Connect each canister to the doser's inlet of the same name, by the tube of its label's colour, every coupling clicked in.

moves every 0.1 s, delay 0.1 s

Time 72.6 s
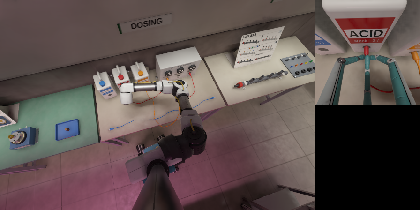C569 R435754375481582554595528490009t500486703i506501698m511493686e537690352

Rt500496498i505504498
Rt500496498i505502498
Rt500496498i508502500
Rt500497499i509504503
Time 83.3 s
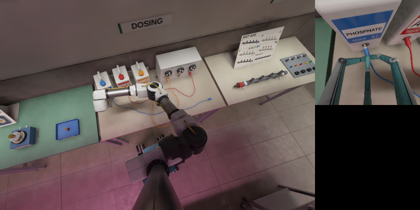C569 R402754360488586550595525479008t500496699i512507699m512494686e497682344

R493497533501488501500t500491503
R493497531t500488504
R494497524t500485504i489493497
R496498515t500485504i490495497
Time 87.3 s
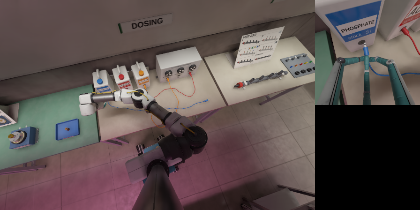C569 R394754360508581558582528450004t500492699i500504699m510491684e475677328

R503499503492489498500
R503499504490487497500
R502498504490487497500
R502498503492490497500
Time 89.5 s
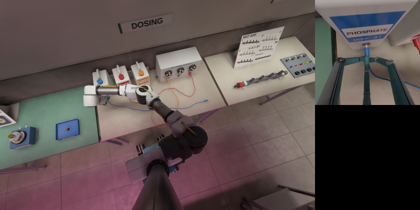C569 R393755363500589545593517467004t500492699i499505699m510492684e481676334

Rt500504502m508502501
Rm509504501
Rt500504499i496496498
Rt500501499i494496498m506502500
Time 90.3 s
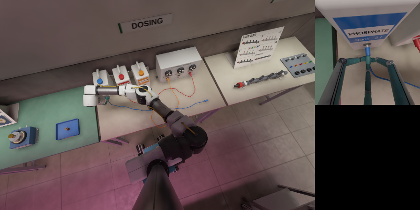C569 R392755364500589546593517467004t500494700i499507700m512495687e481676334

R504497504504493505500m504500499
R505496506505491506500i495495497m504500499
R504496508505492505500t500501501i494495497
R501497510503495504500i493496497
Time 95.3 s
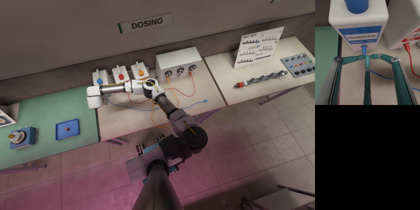C569 R398744361490586551593526473019t500484700i515509700m512493686e491673343

R563483493499514499500
R569490497498514499500e543493523
R572493499498514499500e548492523
R573495499497514499500e549485522
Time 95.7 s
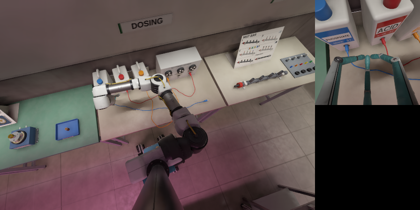C569 R419738358498586551588526460019t500484700i515509700m512493686e502671350

R573496499497514499500e548483519
R572497499497514499500e548478517
R572497498497515499500e551479515
R572498498497515499500e552481512
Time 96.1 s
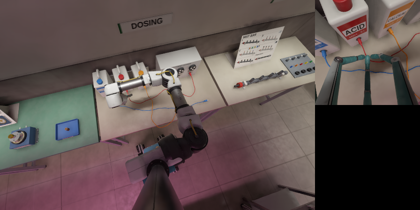C569 R443737358505587548580525446019t500484700i515509700m512493686e519665356

R572498498497514500500e554479509
R571498499497514500500e556482506
R571498499498514500500
R571498499498514499500
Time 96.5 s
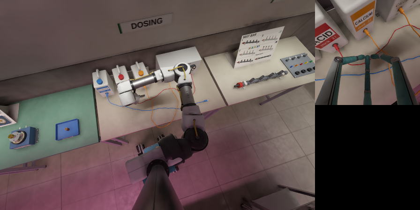C569 R467737358512589544570524433019t500484700i515509700m512493686e536658360

R572499498499514499500
R571499498499514499500
R571499498500514499500
R571499498500514499500
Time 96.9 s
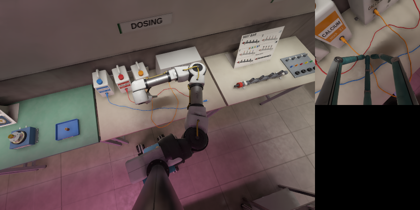C569 R491737358518589541559523423019t500484700i515509700m512493686e556657359

R571500498501514499500e567495480
R571501498501514498500
R571501499502514498500
R570501499502514498500
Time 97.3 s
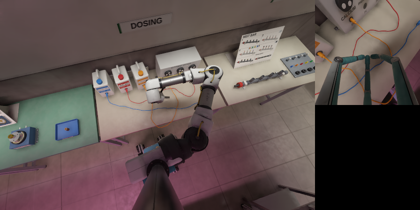C569 R515737357525589538546524415019t500484700i515509700m512493686e578656353

R570502499502514498500
R571503498502514497500
R571504498502514497500
R570506498503514497500e556494450
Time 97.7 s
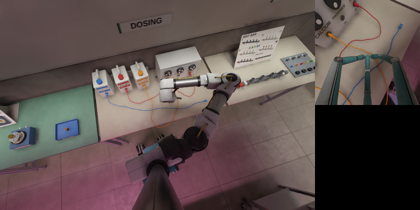C569 R539738357533588535533525409019t500484700i515509700m512493686e598655341

R570507498503513497500
R569508499502513497500
R569510499502513497500
R569513499502514497500
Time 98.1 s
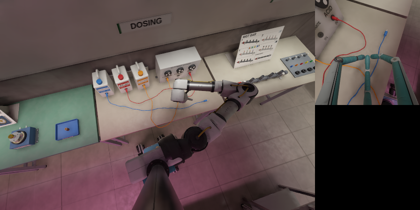C569 R562741357540586532519526405019t500484700i515509700m512493686e615654325

R569517500502514497500
R566524500501514498500
R559530501501513498500
R546533502501511499500
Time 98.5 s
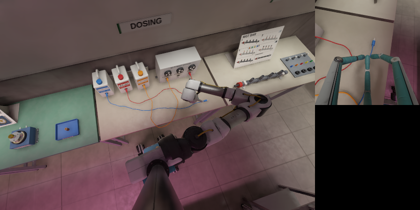C569 R585747357547584526505527404019t500484700i515509700m512493686e626654308

R531531503501509499500
R516521502
hold
hold
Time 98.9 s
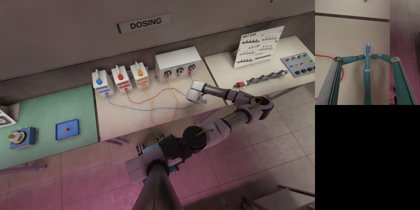C569 R596757358551583522495528404019t500484700i515509700m512493686e628654304

hold
hold
R499499499
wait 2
R498499499
hold
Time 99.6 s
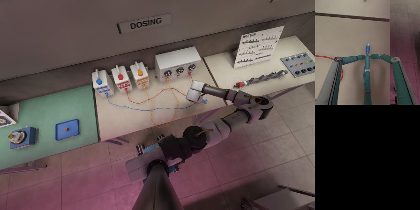C569 R596757358551583522495528404019t500484700i515509700m512493686e628654305

hold
hold
R505503502
R511508505500501500500
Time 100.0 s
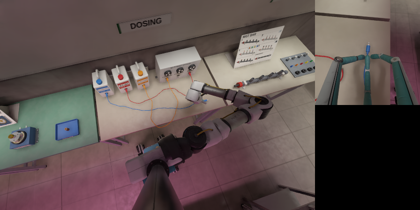C569 R596757358551583522495528404019t500484700i515509700m512493686e628654305

R515515506
R515520506
R511520504
R506516502500500500500
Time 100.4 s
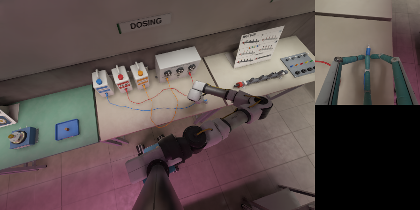C569 R600763360551583521494528404019t500484700i515509700m512493686e628654305

R502509500
hold
hold
hold
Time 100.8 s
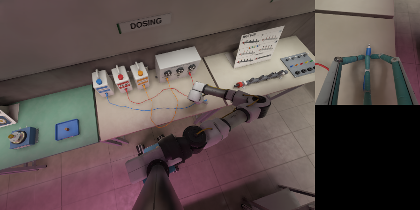C569 R601766361551583521494528404019t500484700i515509700m512493686e627655306

hold
hold
hold
R500498498
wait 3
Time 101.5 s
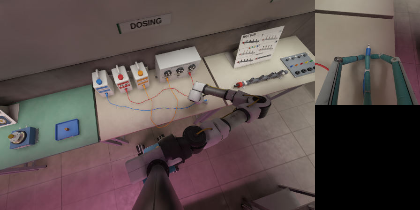C569 R602766361551583521494528404019t500484700i515509700m512493686e627655306

Rt500508500i493496500
Ri491495499
Rt500508500i491495499
Rt500506499i490494497
Rt500509498i489493496
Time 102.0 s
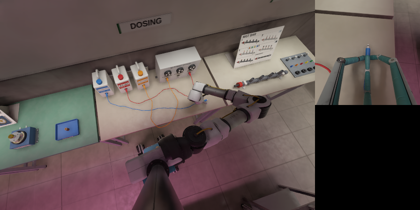C569 R602766361551583521495528404010t500490701i509506700m512493686e627655306

Rt500511496i488492495
Rt500513495i489491495
Ri489490495
Rt500513495i490489495
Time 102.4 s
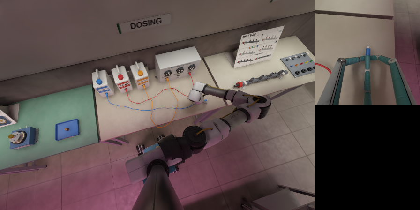C569 R602766361551583521495528404008t500492700i508506700m512493686e627655306

Ri491488495
hold
hold
R500496499
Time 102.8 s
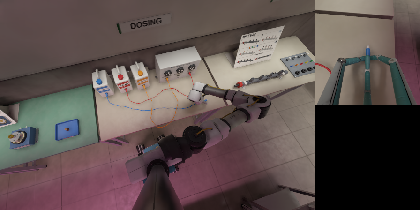C569 R602766361551583521495528404008t500493700i508506700m512493686e627655306

R500491498500499500500
R500480498500495500500
R499471498500489500500
R499463498500483500500
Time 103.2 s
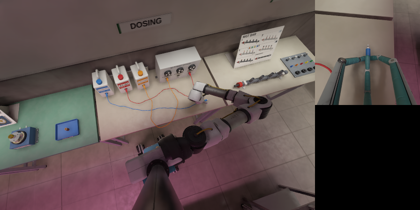C569 R602764360551583522496527404008t500493700i508507700m512493686e628654304

R497460499500479500500
R492462503501477499500
R486466507501477499500e510495468
R478473512500477500500
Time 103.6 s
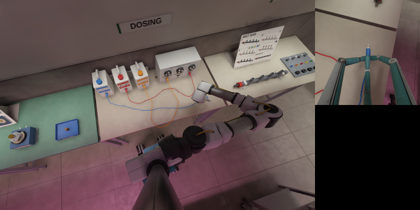C569 R600752362545584532516527405008t500493700i508507700m512493686e632650292

R473479516500477500500
R470485518500476500500
R469489519500476500500
R469491519500476500500
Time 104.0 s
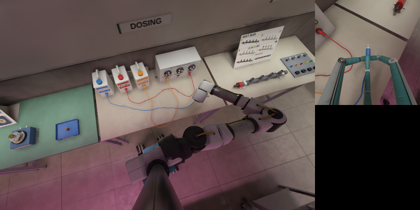C569 R592745367535583543541527413008t500493700i508507700m512493686e634650288

R469493520501477500500
R468496520501477500500
R468498521501477500500
R468500521500476500500
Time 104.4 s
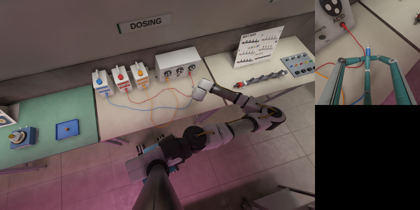C569 R581743375523583550563527427008t500493700i508507700m512493686e633650291

R468502521500476500500
R468505521500476501500
R469507521500476501500
R470509521500477501500
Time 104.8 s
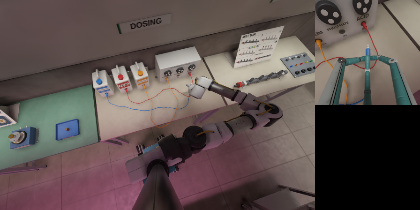C569 R570744382508584554580527446008t500493700i508507700m512493686e631650295

R471511522501476500500
R475513524501477500500
R480515527501477500500
R486513525500480501500
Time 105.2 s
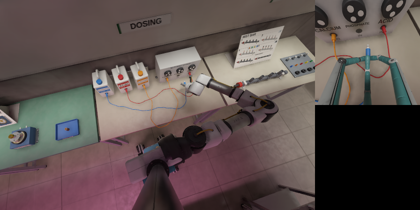C569 R560748390493584555591527470008t500493700i508507700m512493686e629652301

R492510520500484501500
R495505512
hold
hold
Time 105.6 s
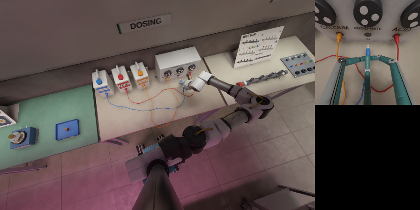C569 R555752397483584552595527488008t500493700i508507700m512493686e627653305

R499499499
hold
hold
R496500505500501500500
R493501511500503500500
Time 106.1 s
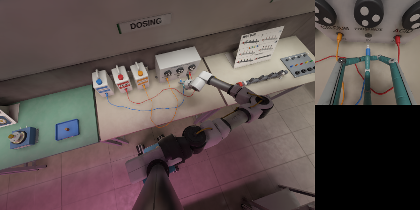C569 R555752398482583552595528489008t500493700i508507700m512493686e627653305

R490502517500505500500
R489502519500505499500
R491501517500504499500
R493500515
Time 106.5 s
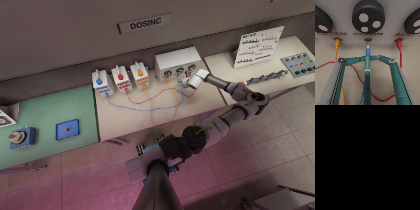C569 R553753404484584552595527484008t500493700i508507700m512493686e625655311

R495499513
R495499514
R494498515
R493498517
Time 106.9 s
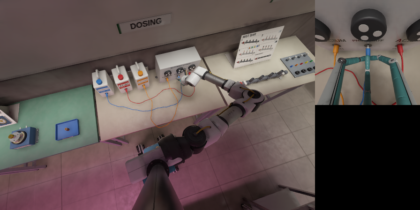C569 R551754409486584552595527483008t500494699i508508700m512493686e622656315

R492496520
R491497522t500497501i492488496
R493496521t500493503i493484496
R495496519t500489504i493484495
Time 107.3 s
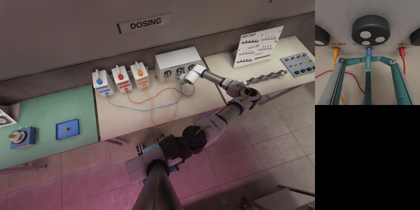C569 R549754413486585551595526483007t500498698i507512700m513495686e619657321

R499496512t500488504i493484495
R502498501t500488504i493484495
R503498496t500488504i493484495
R502497493
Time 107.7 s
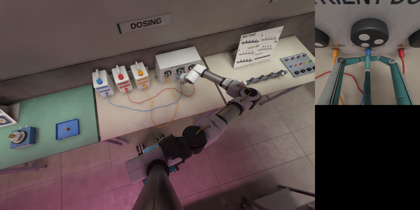C569 R550754413486584552595526483008t500492699i507507699m512493686e620657320

R499497493
Ri493496498
Ri490496498
R496497496i489497497
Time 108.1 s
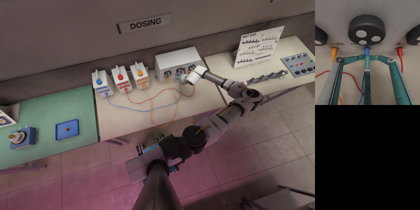C569 R551754411486584553595527483012t500484702i506503699m512493686e620657316

Ri488495496
Ri489493495
Rt500500498i505503499
Ri506502499
Rt500501498i506502499
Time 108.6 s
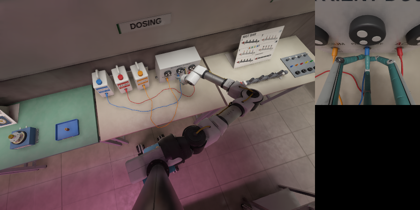C569 R551754410486584553595527483011t500484702i504505699m512493686e620657316

Ri507501499
Ri508502500
Ri507503501
Ri503502502
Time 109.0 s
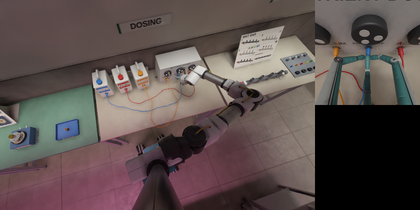C569 R550753410485584553595527483017t500485700i513508698m512493686e621657316

Ri500500501
hold
hold
R501495498t500496500i501500500m471517514
R502490497t500490500i506503500m466519514
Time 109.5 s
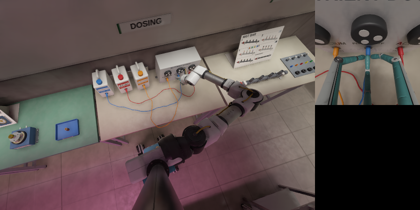C569 R551753410485584553595527483018t500485700i516509699m512493686e621657316

R504481492t500486500i510506500m467519510
R507474484t500484500i514508500m468518504
R509465475t500483500i515509500m467520502
R508458469t500483500i515509500m474515500
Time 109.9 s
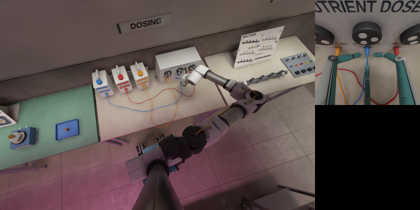C569 R552748408486584553595527483053t500467700i528516700m471517699e623655313

R508456465t500483500i515509500m486508500e519490463
R507455464t500483500i516509500m492505500
R507457463t500483500i516509500m492505500
R507457464t500483500i516509500m489507500
